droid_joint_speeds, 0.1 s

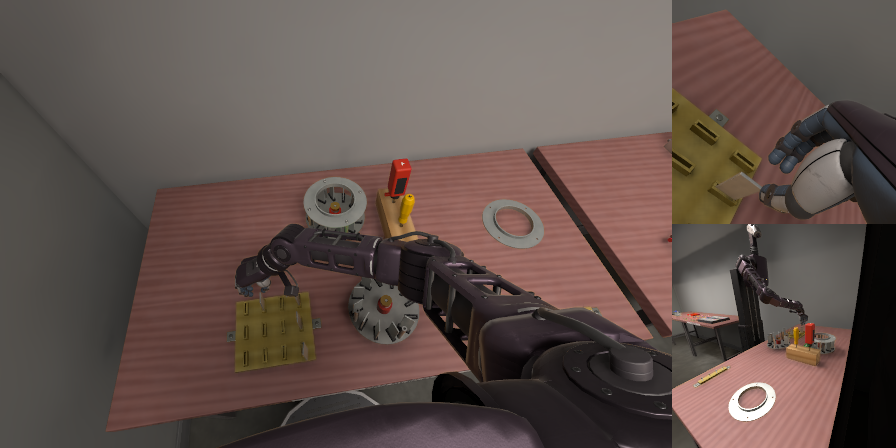R joints 41 12 -77 69 70 -41 -40, 427 99 107, 1 3 -100, 11 99 3, 17, tips 12 24 105, 20 54 105, 6 55 106, -8 34 55, -18 33 50. Torso joints 909. Base. Head -14 56. Camera 120 -18 798, 54 -13 -83, -23 -97 0

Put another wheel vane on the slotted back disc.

[-0.04, -0.09, -0.06, -0.20, 0.01, -0.02, -0.14, 0.79, 0.001, 0.011, 0.000, 0.000, 0.000, 0.000, -0.008, -0.017, 0.001, 0.000, 0.000, 0.000, 0.000, 0.000, 0.000, 0.000, 0.000, 0.000, 0.00, 0.00, 0.00]
